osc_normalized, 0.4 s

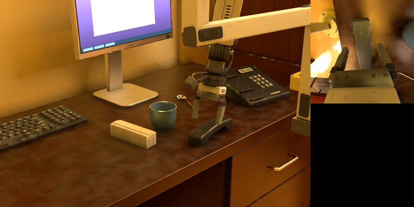R 476 5 814, -3 27 -96, 99 14 0, 68. Camera -350 1005 1352, 67 -65 -36, -70 -72 -1

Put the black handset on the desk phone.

[0.024, -0.152, -0.157, 0.000, 0.000, 0.000, -0.99]
